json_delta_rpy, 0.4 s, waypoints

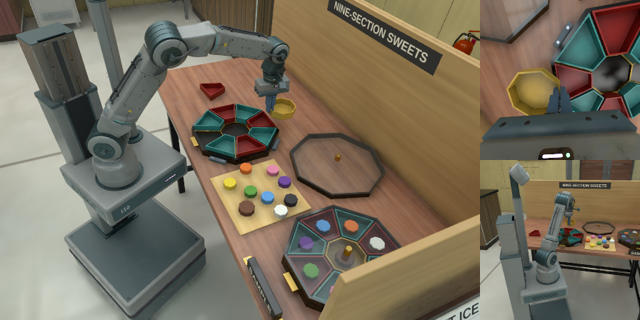R 345 479 85, 0 2 -100, -49 -87 -1, 2. Base. Camera 914 -368 790, -46 56 -69, 75 66 3

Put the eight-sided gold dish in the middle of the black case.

{"arm": {"position": {"x": -66.8, "y": -135.6, "z": -2.6}, "rotation": {"roll": -0.1, "pitch": 0.1, "yaw": 2.2}, "grip": 0.00}, "base": {"forward": 0.1, "left": 0.0, "turn_left": 0.0}}
